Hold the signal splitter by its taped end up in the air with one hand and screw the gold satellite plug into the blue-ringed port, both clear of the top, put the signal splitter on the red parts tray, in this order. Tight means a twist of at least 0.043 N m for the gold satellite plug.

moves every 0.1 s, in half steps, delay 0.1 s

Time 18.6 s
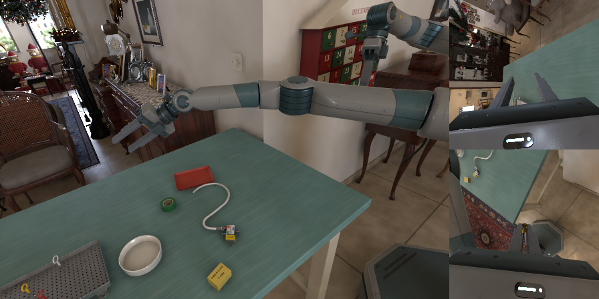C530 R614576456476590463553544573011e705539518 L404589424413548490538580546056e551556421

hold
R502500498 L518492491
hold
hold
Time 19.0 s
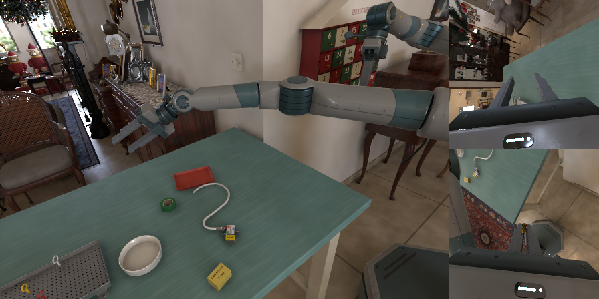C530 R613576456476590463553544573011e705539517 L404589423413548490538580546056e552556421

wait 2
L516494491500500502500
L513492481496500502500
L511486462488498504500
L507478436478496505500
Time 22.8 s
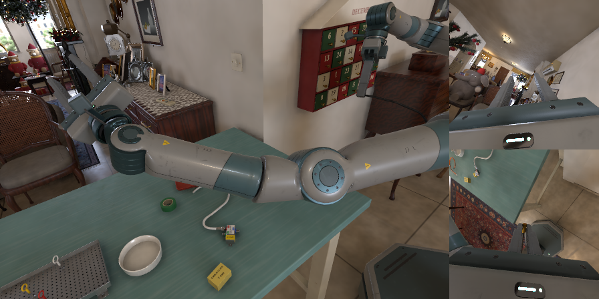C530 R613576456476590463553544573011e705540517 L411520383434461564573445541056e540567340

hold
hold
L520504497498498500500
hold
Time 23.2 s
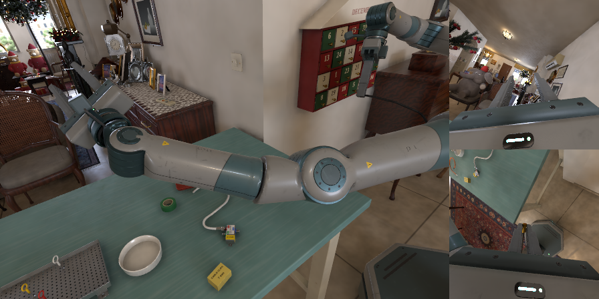C530 R613576456476590463553544573011e705540518 L410522383434464566573447543056e541567340

L520502495500498500500
hold
L522502501500500500500
L529502513492502502500
L541502532482508507500
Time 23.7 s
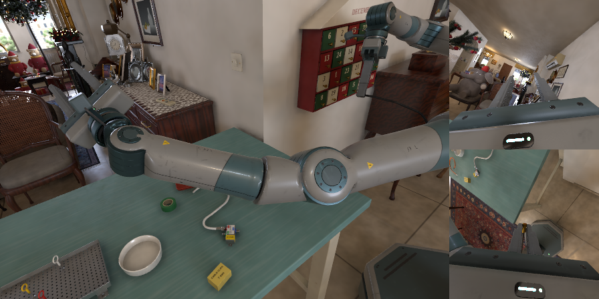C530 R613576456476590463553544573011e705540517 L410522384434464566572447544056e541567339

L558504556470514511500
L575512579459520514500
L592530598445524516500
L606556610433530517500
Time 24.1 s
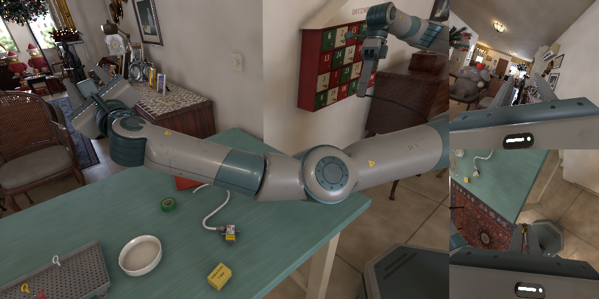C530 R613576456476590463553544573011e705540517 L418523395442473577580460546056e541565337

L616588612421534517500
L626624605410538514500
L634660587402542512500
L638690559394542506500
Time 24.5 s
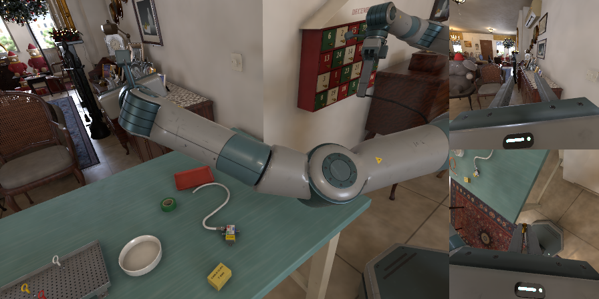C530 R613576456476590463553544573011e705540517 L436538415461510591591490540056e543563333

L637714523390542502500e496500512
L635724481388538500500
L630724441386536496500
L624712403388532494500
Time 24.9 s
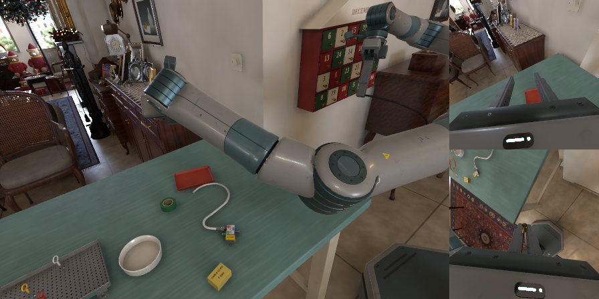C530 R613576456476590463553544573011e705539518 L459575419480564574598511517056e545561327

L615688377392528492500
L605660360398526492500
L594628354406522492500
L583600359416518493500
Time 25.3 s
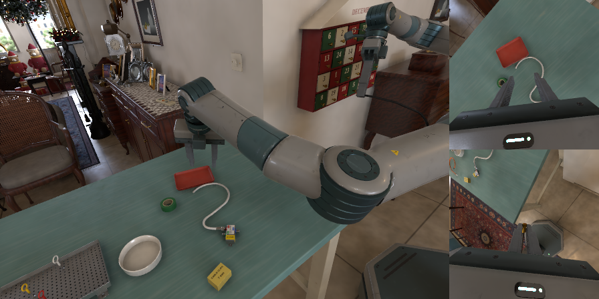C530 R613576456476590463553544573011e705539518 L478607399491597524599511492056e547559323

L571572369426514495500e494520510
L560550388438512496500e494522512
L549532410450508496500e493524516
L533520435464506497500e489520518
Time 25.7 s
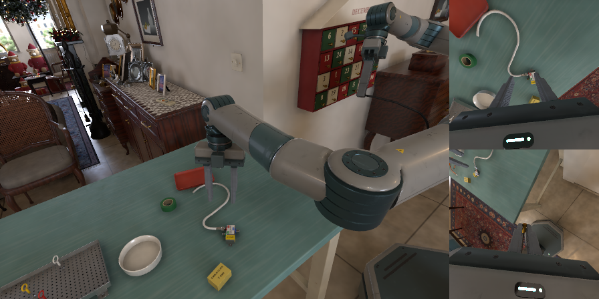C530 R613576456476590463553544573011e705540517 L489620377493598482598504481056e548559320

L522510461478502499500e489520520
Re478508493 L513504479e489522522
L506500494
hold
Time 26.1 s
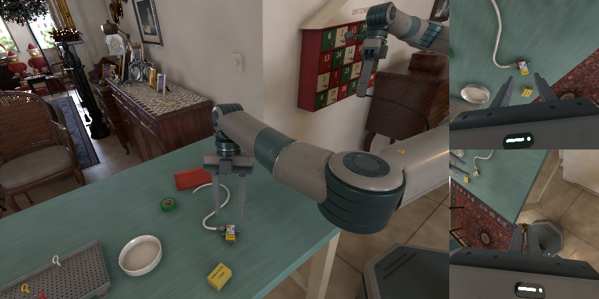C530 R613576456476590463553544573011e705540517 L492622370493595470598500479056e548560319

hold
hold
L504506496500500500485
L502514492500498500500
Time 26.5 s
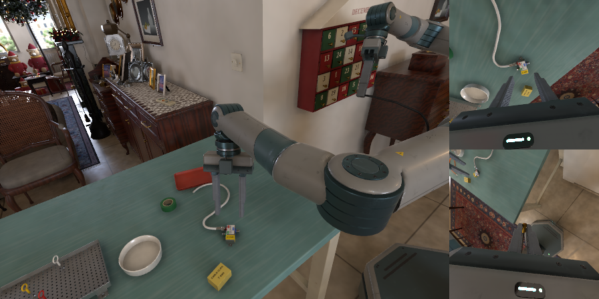C530 R613576456476590463553544573011e705540517 L492622370493595470598500479054e548560319

L501530484500492500500
L499542478500488500500
L499554472500486500500
L497558470500486500500
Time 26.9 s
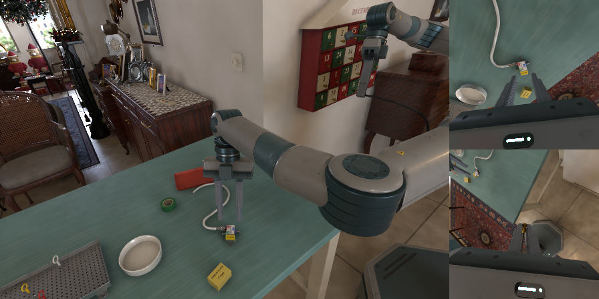C530 R613576456476590463553544573011e705540517 L492627368495595469599500483041e549560318

L499554474500488500500
L499546478
L501538484502496500500
L502532488
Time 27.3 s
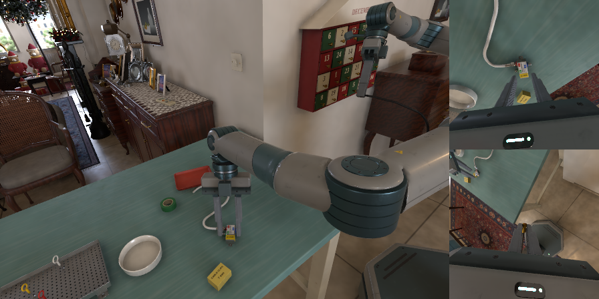C530 R613576456476590463553544573011e705540517 L491636363497595469599499490041e549560318

L502524492
L502516494
L502508496
hold
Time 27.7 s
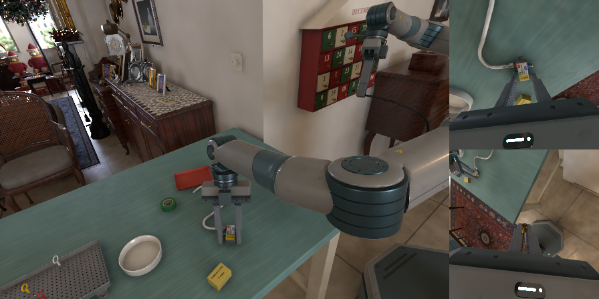C530 R613576456476590463553544573011e705540517 L490641362498595469600499490041e549560317

hold
L504500500500500500460
hold
hold
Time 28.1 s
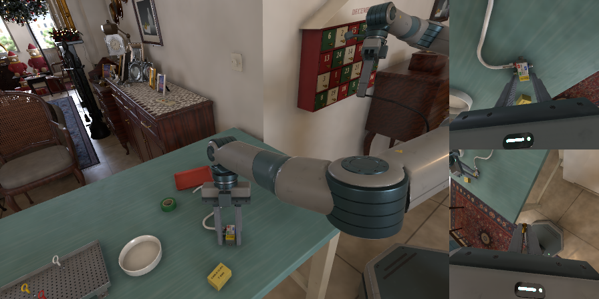C530 R613576456476590463553544573011e705540517 L491641362498595469600499490025e549560317

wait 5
L502500504
hold
hold
hold
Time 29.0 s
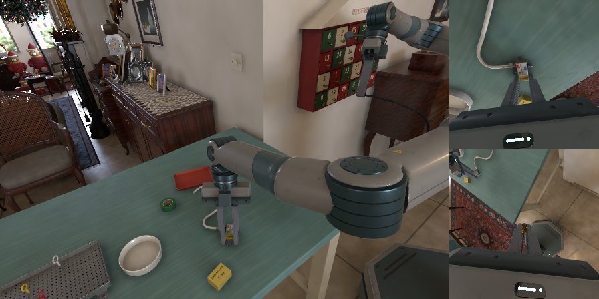C530 R613576456476590463553544573011e705540517 L490641362498595469600499490024e549560318

hold
L504488500
L506474502
L508446506
L512424510
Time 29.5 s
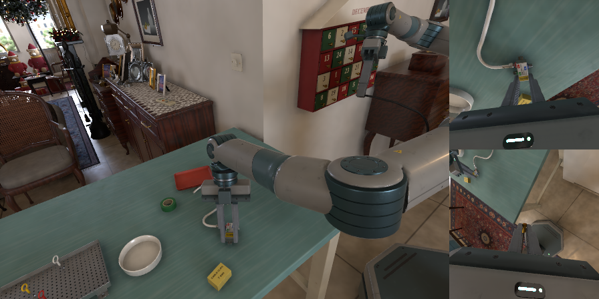C530 R613576456476590463553544573011e705540517 L491637363498595469600499490024e550559317

L514402511
L515392513
L515388513
L515394513
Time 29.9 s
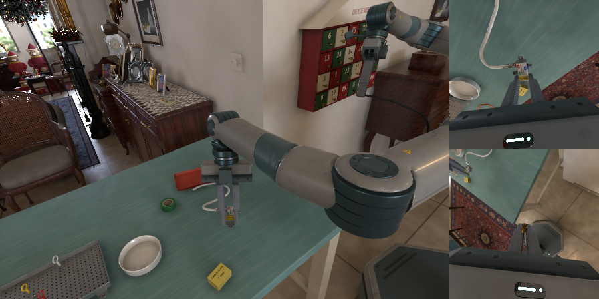C530 R613576456476590463553544573011e705540517 L493619365497595470600500490024e550558317

L514422511
L512454508
L510478506500500500500
L508486504
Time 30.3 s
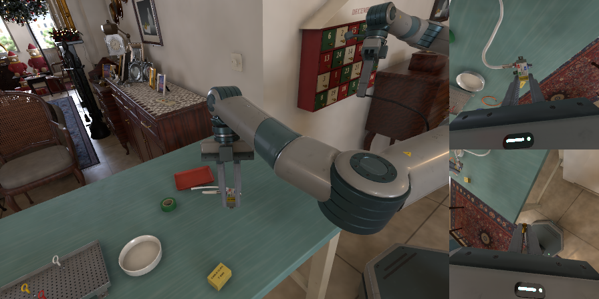C530 R613576456476590463553544573011e705540517 L494609367498595470600499490024e549559319

L508488504502500500500
L510486502e491504522
L510486502
Re478506489 L510484504502500500500e491484518
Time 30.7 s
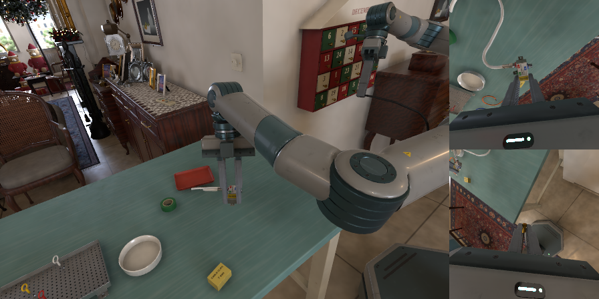C530 R613576456476590463553544573011e705540517 L495607367498595470600499490024e549558319

L510486506e493484520
L512484506502502498500e491482522
L512480508e489490524
L514476509
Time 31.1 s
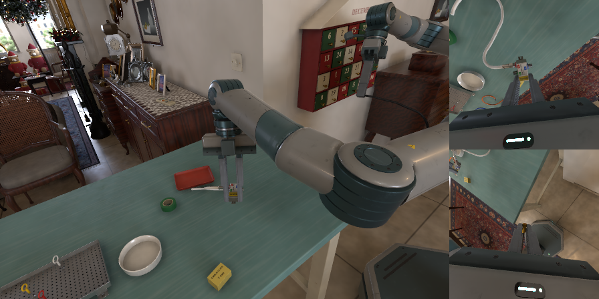C530 R613576456476590463553544573011e705540517 L496605368499596470599498490024e549553318

L521476513504502498500
L543474532512506494500e491508516
L570472557522510487500e494494512
L595472582529514483500e500474508
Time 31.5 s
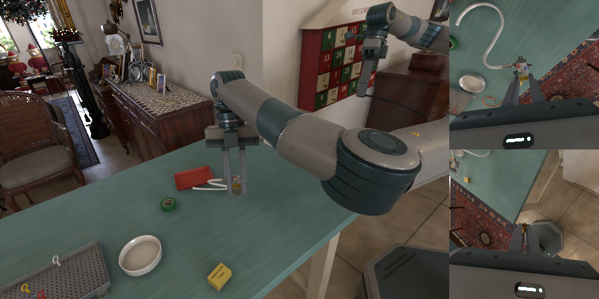C530 R613576456476590463553544573011e705540517 L502601374501597475599495487024e550547319

L610476596535516479500e502468508
L614480600537516479500e498484510
L612482598537516479500e492510510
L610482598537514481500e484540513
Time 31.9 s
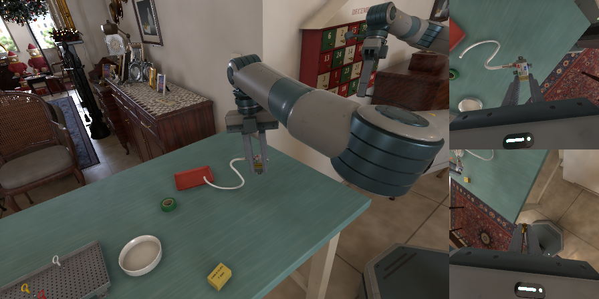C530 R614576456476590463553544573011e705540517 L520597390511599494596487476024e552540318

L612480600539516480500
L614480602539516482500
L616478604541516482500
L616478604541516484500
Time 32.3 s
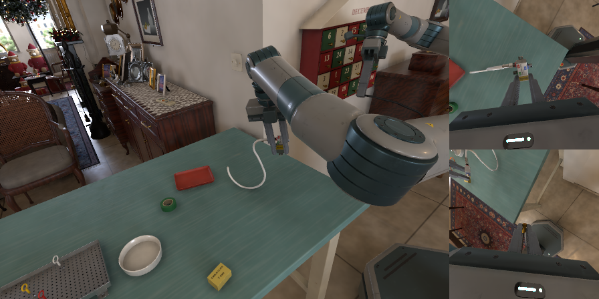C530 R613576456476590463553544573011e705540517 L538594408522597514592484464024e551546318

R504500498 L616476606543516484500
R500500490 L614476608543516486500
R493500478 L614474608543514486500e466610555
R480500459 L612474606543514486500e466612561
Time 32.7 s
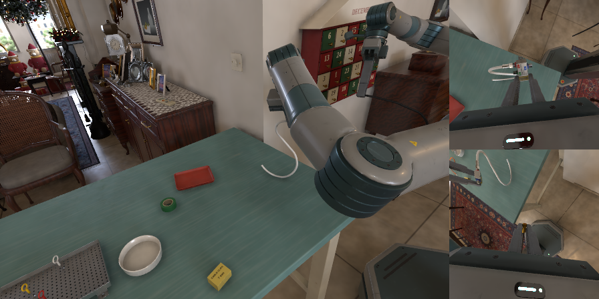C530 R613576455476590463553544573011e704540517 L558590426532588534587487453024e547557323

R470500443 L612474604544514488500e472606563
R463500429 L608474600544512490500e477600571
R459500430 L600474590540510492500e481592571
R458500444 L579478571532508495500e488570555
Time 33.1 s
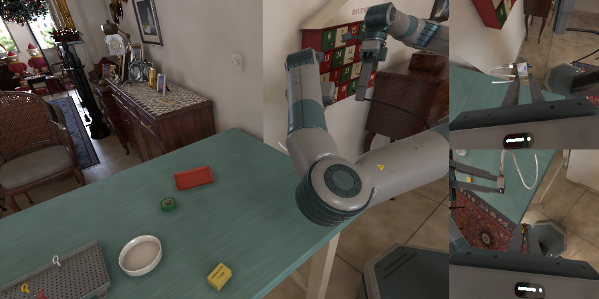C530 R606576444477590463553543573011e695538511 L575586443540576551583494444024e543573333

R459500464 L556484550522506495500e493548538
R460500490 L531490529
R462502507
R465502519
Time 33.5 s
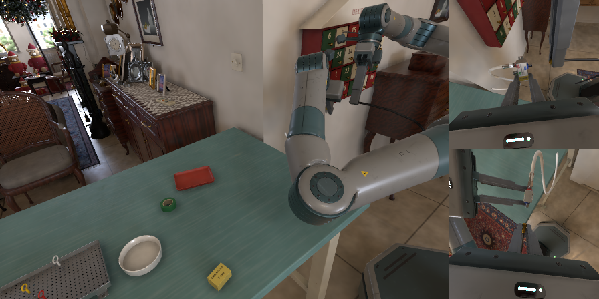C530 R598576441476590463553544573011e688537507 L582584449543570557581498442024e542578338

R471502521
R479500517
R488500510
R494500504
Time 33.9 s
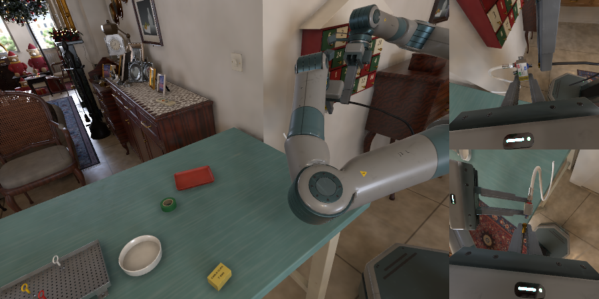C530 R594576444476590463553544573011e686538505 L582584449543570557581498442024e542578338

hold
hold
hold
hold
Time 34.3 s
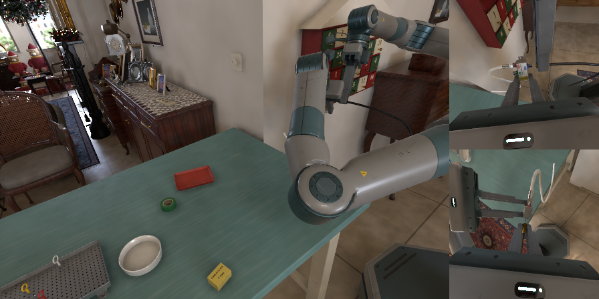C530 R593577444476590463553544573011e686538505 L582584449543570557581498442024e542578338

hold
hold
hold
hold
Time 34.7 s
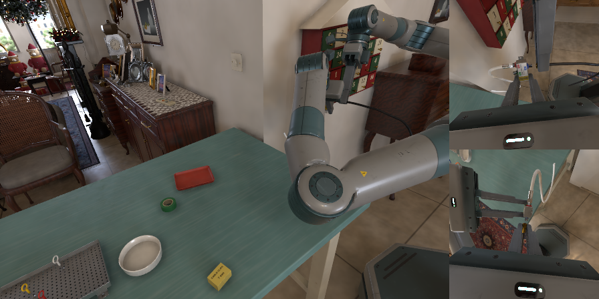C530 R593577444476590463553544573011e686538505 L582584449543570557581498442024e542578338

R506500500
hold
hold
hold
R506498500
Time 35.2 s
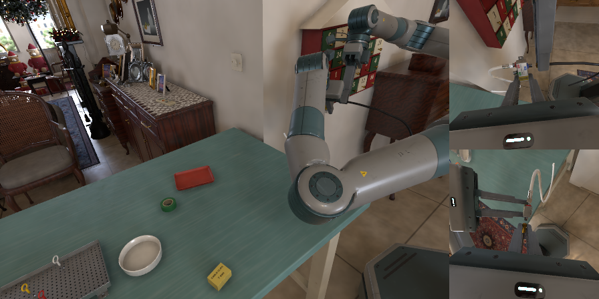C530 R593576444476590463553544573011e686538505 L582584449543570557581498442024e542578338

R508492502 L508490504
R510482506 L510480508500502502500
R517464513498502500500 L517462515
R523446521498504502500 L523446521498504502500
R527430527496504502500 L529430529498504500500
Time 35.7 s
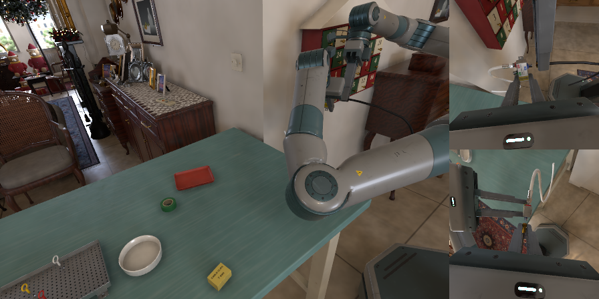C530 R595573446476590463553544572011e689535506 L583580451543570557581498441024e540580347

R531420531496504502500 L533418533496504500500
R533416533496504500500 L535414535498504500500
R533414533496506500500 L533412535498506502500
R533414533 L533414533498506502500
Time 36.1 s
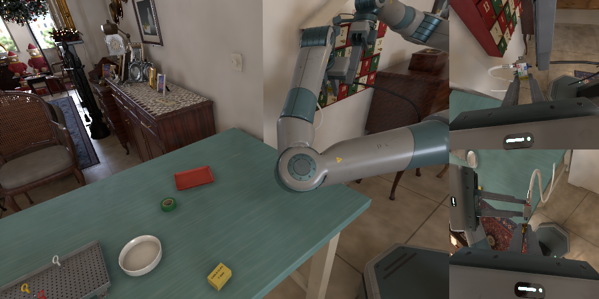C530 R599559452474589462555546570011e694529508 L588566456544572554579497439024e538577368

R533416531496504502500 L533414533
R531420531498504502500 L533420531498504500500
R529430527498504502500 L529428529498504500500
R523446519498502500500 L523444521
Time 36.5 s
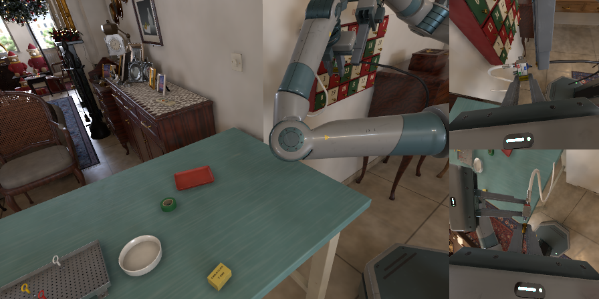C530 R605544457472588461556548567011e699522508 L593552462545573552578497437024e539567386

R516464511498502500500 L517462513
R510480506 L510480506
hold
hold
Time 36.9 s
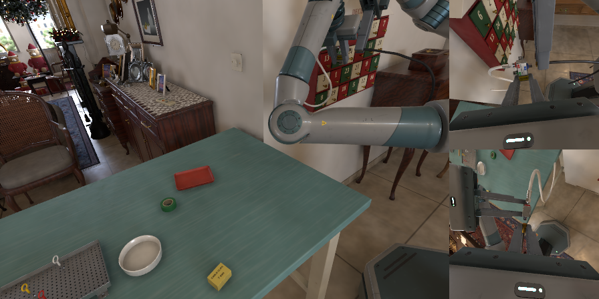C530 R607538460472587461557549566011e700520508 L595546465545573551577496436024e539564391

hold
hold
L506498500
hold
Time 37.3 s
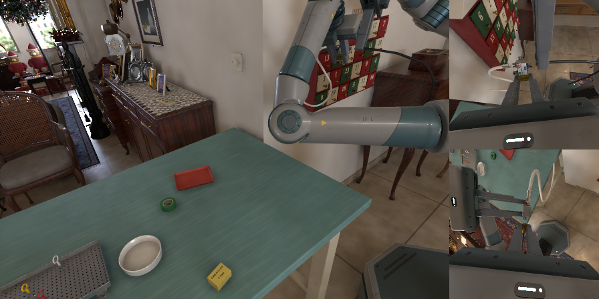C530 R607538460471587461557549566011e700520508 L595546465545573551577496436024e539564391

hold
R500500500
R496502500
R494502502
R496502502
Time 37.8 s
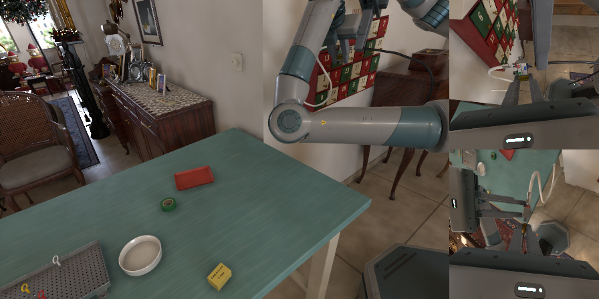C530 R606538460472587460557549566011e699520507 L595546465545573551577496436024e539564391

R498500502
R498500504
R496500504
R494502506
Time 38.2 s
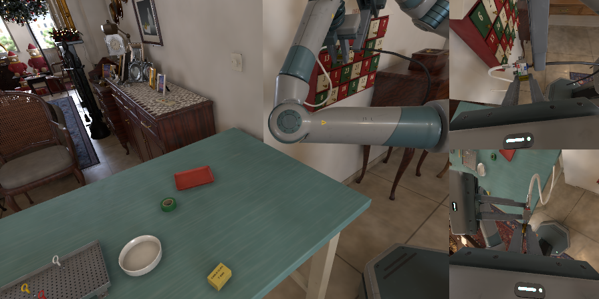C530 R605538461471587460557549566011e699520507 L595546465545573551577496436024e539564391

hold
R498502500500502500500
hold
R502500500
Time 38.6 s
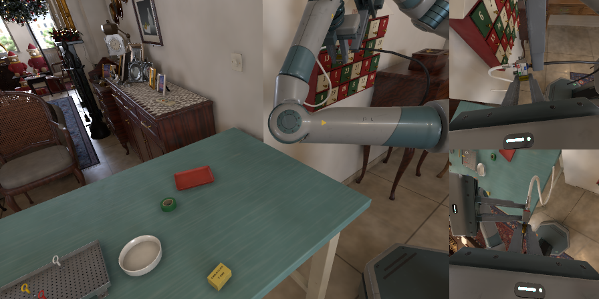C530 R604538462472587460557548566011e698520506 L595546465545573551577496437024e539564391

hold
R502500500498502504500
R502500500488502512500e496528510 L508500500506502496500
R500500500475502521500 L510500502510500492500
R500500500467502527500 L510502504516500487500
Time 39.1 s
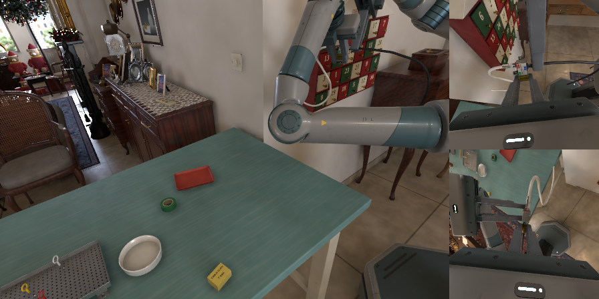C530 R604538461469585457556553564011e701524509 L595546465546572552577497436024e539566389

R500498500463502529500 L512500504516500487500
R500498498463504531500 L512502504518502487500
R502498496463504531500 L510500502518502487500
R502498498463504531500 L512500502517502485500
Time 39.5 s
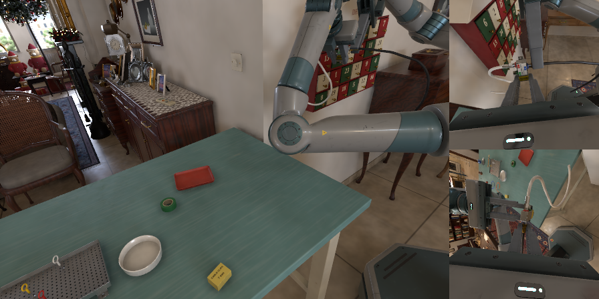C530 R603538461455567441545574550011e708540519 L596546466551563559577497437024e539572384

R502498498463502531500 L510500502517500485500
R502498500461502532500 L510500502517500485500
R502498500461502532500 L510500502518500487500
R502498500461502532500 L510500502517500485500
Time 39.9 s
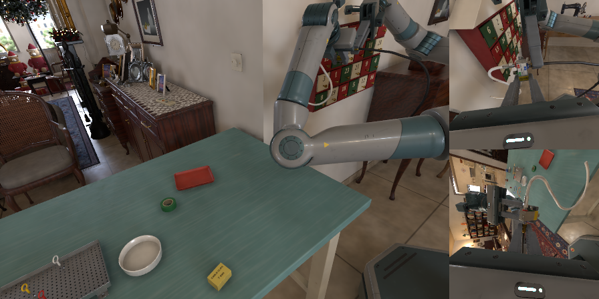C530 R603538461444543430530590531011e713559524 L597547467556552565577497436024e539579378

R502498500463502531500e498618496 L510498504517500485500
R502496500463502529500 L510498502517500485500
R504496502463504531500 L510498502517502485500
R504498502463504531500 L512498504517500485500
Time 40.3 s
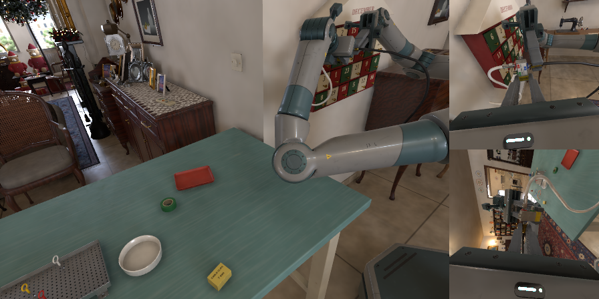C530 R603537461438516423513599510011e715579523 L597547468559541570577496437024e539586373

R504498502461504532500 L510498504518500487500
R504496502461502532500 L510498504517500485500
R504498502461502532500 L510498502517500485500
R504498502463502531500 L510498502517500485500
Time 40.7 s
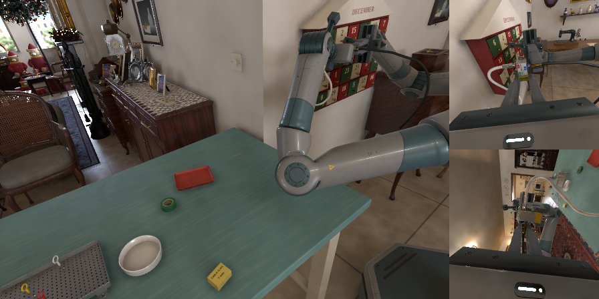C530 R603537461436487424495599487011e714601517 L598547468562529573577496436024e541594370

R504498504465502529500 L508496502518500487500
R508498500475502521500 L508496502
R512498498
L506496498502502498500
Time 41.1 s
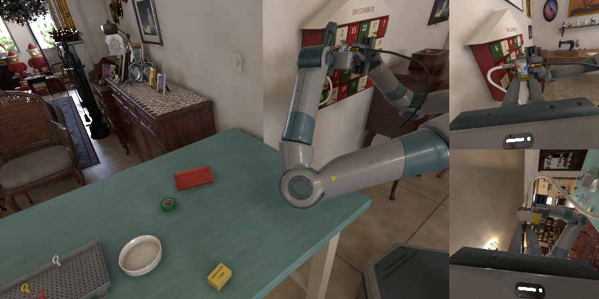C530 R603536461440464429480593470011e710617507 L599547469563519575577497437024e543599369

R512498498
hold
hold
hold
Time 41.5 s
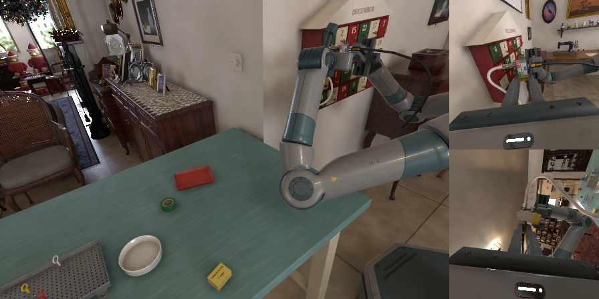C530 R604536461439463430479593469011e711617507 L599547469563519575577497436024e543600369

hold
hold
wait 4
R504500502500500502507
R502500504500500502510
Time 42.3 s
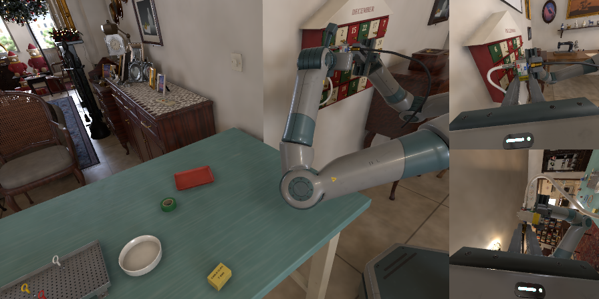C530 R604536460439463430479593469011e711617507 L599547469563519575577497436024e543600369

R502500504500500500508
hold
R504500500500500500500
R504500498
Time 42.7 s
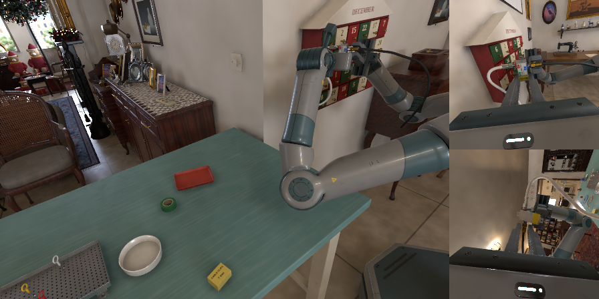C530 R603536461439463430479593469020e710617507 L599547469564518575577496436024e543600369

hold
hold
hold
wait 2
R504500498512498492500 L504500498496500504500
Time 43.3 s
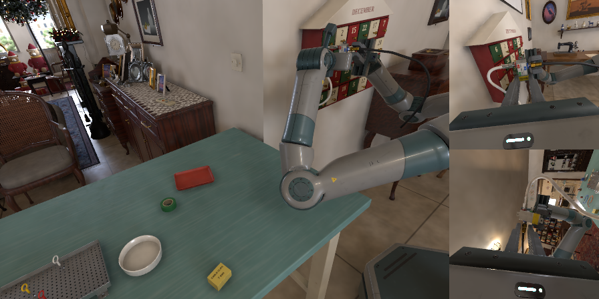C530 R603536461439463430479593469020e710617507 L599547469564518575577496436024e543600369

R504500498523498481500 L502500496490500508500
R504500500533498475500 L502498496486500513500
R504502500535500471500 L502498494484500513500
R504502498535500471500 L500498494484500513500
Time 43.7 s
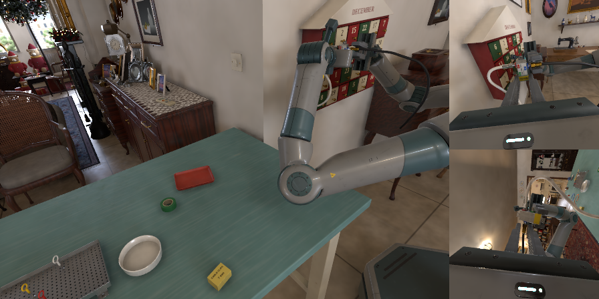C530 R603537461437482425491598484020e713603516 L599547468562527573577497436024e541594370

R504502498535500471500 L498498494484500513500
R504502498535498473500e489378528 L500498494484502513500
R504504500535498473500 L502498494484502513500
R504504500537498471500 L502498494484500513500
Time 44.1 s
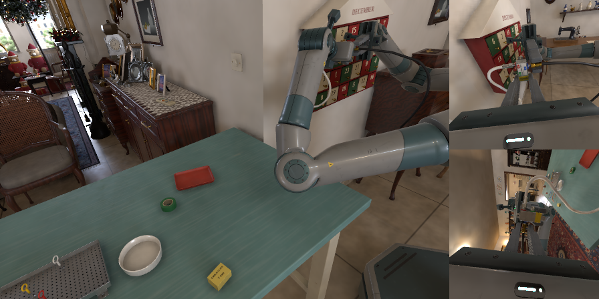C530 R603537461437509423508600504020e716582523 L598547468560538570577496436024e539587373

R504504500537498471500 L500498494484500513500
R504500500535500471500 L500498494484500513500
R504502498535500473500 L500498494484502513500
R506502498535500473500 L502498496484500513500
